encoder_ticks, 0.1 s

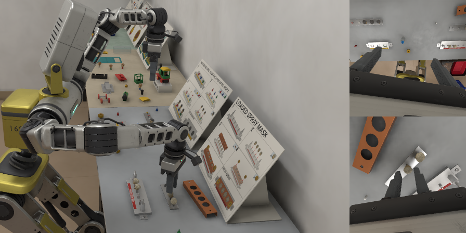R joints 115 38 -118 93 -71 77 68, 477 -193 54, 0 0 -100, -33 -94 0, 28. L joints 155 24 -122 82 -35 102 -134, 380 136 338, 0 0 -100, 0 -100 0, 110. Torso joints 271. Base. Camera 451 -1409 864, 1 91 -41, 100 2 7
3357,2480,701,3112,1243,2929,2821,28,3807,2326,660,2980,1650,3206,526,110,271,0,0,2048

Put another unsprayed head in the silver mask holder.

3355,2480,701,3112,1242,2927,2821,28,3807,2326,660,2980,1650,3206,526,110,271,0,0,2048
